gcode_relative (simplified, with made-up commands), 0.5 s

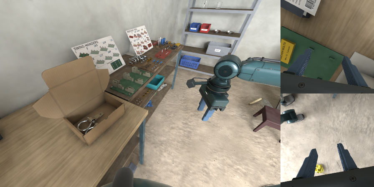R 403 -307 170, 0 1 -100, 98 -18 0, 44. L 309 637 171, 3 7 -100, -42 -91 -8, 68. Base. Camera 114 -10 538, 77 -9 -63, -12 -99 0

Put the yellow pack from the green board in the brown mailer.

T2 G91 G1 X-62.4 Y94.3 Z-27.4 A0.8 B-0.7 C3.8 S73.9
